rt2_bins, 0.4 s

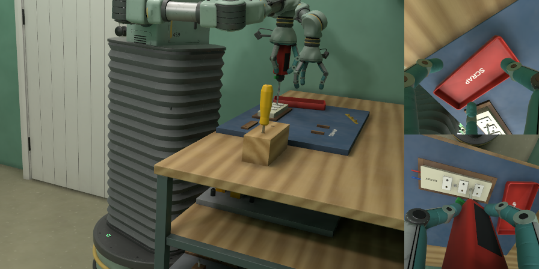R 401 197 975, 0 3 -100, -5 100 3, 39, tips 0 -25 145, 22 17 146, -28 10 146. L 393 407 903, 0 0 -100, 95 32 0, 93, tips 0 55 147, 47 -27 147, -47 -27 147. Base. Camera 1322 -1196 1180, -65 71 -27, 72 69 6

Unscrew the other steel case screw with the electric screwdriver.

0 128 128 127 128 128 128 211 128 128 128 131 126 129 130 130 128 128 128 128 128 128 128 88 128 128 128 128 128 128 128 128 128 128 128 128
